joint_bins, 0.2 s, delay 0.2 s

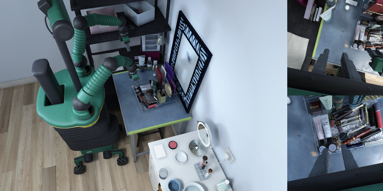R joints -27 50 21 90 -41 38 62, 486 138 120, 23 3 -97, 15 -99 1, 30. L joints 16 9 -7 107 4 57 -17, 449 341 337, 14 1 -99, 12 -99 0, 31. Torso joints 696. Base. Camera 302 -1029 1479, 12 59 -80, 98 -20 0

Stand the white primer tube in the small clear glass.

129 136 132 122 119 129 134 70 128 127 128 128 128 129 128 71 127 128 128 128
